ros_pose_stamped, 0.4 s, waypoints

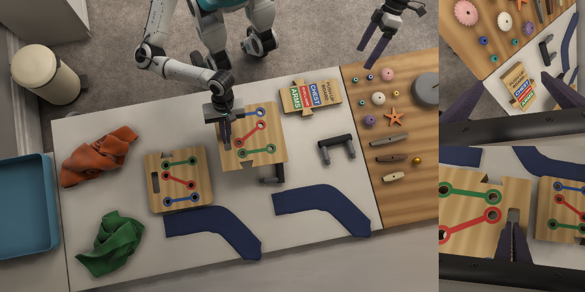R 585 -330 121, 45 -14 -88, -28 -96 2, 4. L 531 244 142, 41 -46 -79, 67 -44 60, 122. Base. Camera 781 -445 1282, -16 7 -99, 43 90 0
right_pose: {position: {x: 0.5850, y: -0.3303, z: 0.1214}, orientation: {x: 0.960, y: -0.134, z: 0.241, w: 0.042}}
right_gripper: {position: 0.0044}
left_pose: {position: {x: 0.5307, y: 0.2440, z: 0.1421}, orientation: {x: 0.845, y: 0.426, z: 0.086, w: 0.313}}
left_gripper: {position: 0.1220}
base: {forward: 0.0000, left: 0.0000, turn_left: 0.000}

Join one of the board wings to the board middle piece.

right_pose: {position: {x: 0.6566, y: -0.3634, z: 0.1641}, orientation: {x: 0.958, y: -0.137, z: 0.249, w: 0.034}}
right_gripper: {position: 0.0300}
left_pose: {position: {x: 0.5395, y: 0.2158, z: 0.1303}, orientation: {x: 0.936, y: 0.159, z: 0.107, w: 0.294}}
base: {forward: 0.0002, left: -0.0002, turn_left: 0.000}
